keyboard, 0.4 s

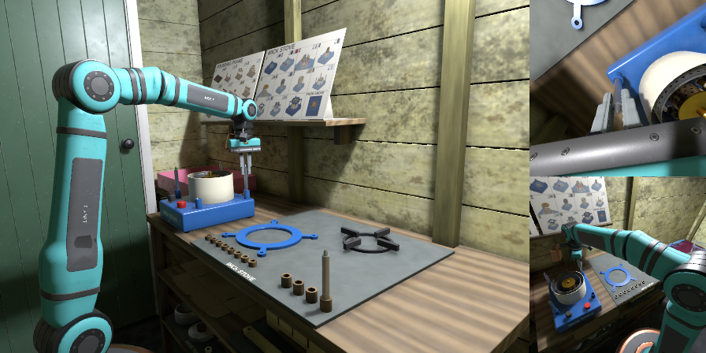R -79 212 1261, 0 100 0, -96 0 -26, 13. Camera 391, -1 18 98, 100 4 0

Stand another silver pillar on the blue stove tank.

> f6 x4
